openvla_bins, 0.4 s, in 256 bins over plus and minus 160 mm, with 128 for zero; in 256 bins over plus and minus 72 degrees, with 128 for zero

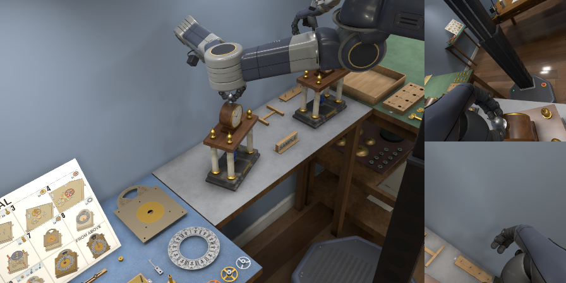R 345 -392 1630, 6 77 63, -68 -43 59, 56, tips 15 11 125, 24 82 125, 6 82 125, -10 40 66, -22 39 59. L 55 -142 1358, 6 77 63, -99 -5 16, 15, tips 15 -32 124, 23 -62 125, 7 -63 125, -10 -43 56, -22 -41 51. Base. Camera 1889, -7 -77 -63

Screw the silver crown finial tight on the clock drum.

128 128 128 128 128 128 151 128 128 128 128 128 128 128 128 128 128 128 128 128 128 128 128 128 127 126 105 109 40 129 139 131 129 123 129 128 122 130 128 128 128 128 128 128 128 128 128
